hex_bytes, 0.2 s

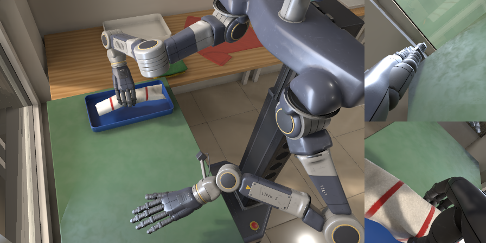R -169 861 813, 2 100 -3, 35 -4 -94, 58, tips 16 5 124, 21 78 125, 4 78 125, -13 77 122, -28 74 109. L -11 852 330, -32 94 -11, 89 34 31, 29, tips 56 -104 75, 27 -143 97, 5 -153 102, -17 -145 97, -40 -123 85. Base. Camera 1791, 4 78 63, 100 -5 0

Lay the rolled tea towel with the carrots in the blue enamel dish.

7F380380B8008008008AA800800800800800800800800800800800800800800800800800800800800800B0D800800800800800800800800800800800800800800800800800800
